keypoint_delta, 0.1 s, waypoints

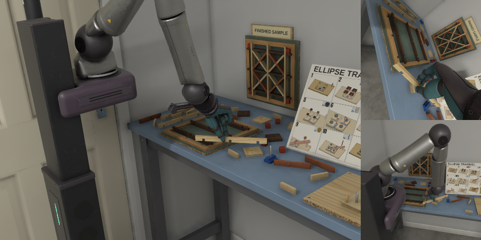R 95 548 1281, 31 95 -3, 26 -5 96, 3, tips 15 39 125, 24 57 125, 7 57 126, -10 42 56, -22 41 51. Base. Camera 1508, -3 35 94, 100 8 0

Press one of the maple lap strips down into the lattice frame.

R483500531503501526490501519t502516494i498493498m499491496r500500500l501499501 B500499500
